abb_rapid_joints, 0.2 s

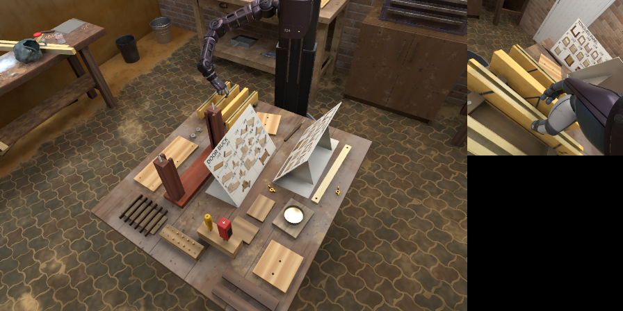R joints 54 65 -75 72 121 -61 -86, 459 -337 107, 0 0 -100, 27 96 0, 41, tips 12 13 105, 20 67 106, 5 67 105, -8 33 55, -18 33 50. Torso joints 741. Base. Camera 1757 262 1232, -59 -26 -77, -32 95 -8
MoveAbsJ [54.5,65.1,-74.7,71.6,121.4,-60.6,-86.1], vmax, fine, tool0;
g_MoveTo 41.5;
Set_thumb [12.3,12.7,104.5];
Set_index [20.2,66.7,105.7];
Set_middle [5.2,66.8,105.3];
Set_ring [-8.0,33.5,55.4];
Set_little [-17.8,32.8,50.0];
Set_torso [741.2];
Set_base [0.0,0.0,0.0];

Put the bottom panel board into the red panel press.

MoveAbsJ [54.5,65.1,-74.7,71.7,121.4,-60.6,-86.0], vmax, fine, tool0;
g_MoveTo 45.5;
Set_thumb [12.4,10.2,104.4];
Set_index [20.1,68.5,105.6];
Set_middle [5.1,68.6,105.1];
Set_ring [-8.0,33.6,54.8];
Set_little [-17.6,32.9,50.1];
Set_base [-0.1,-0.2,0.0];
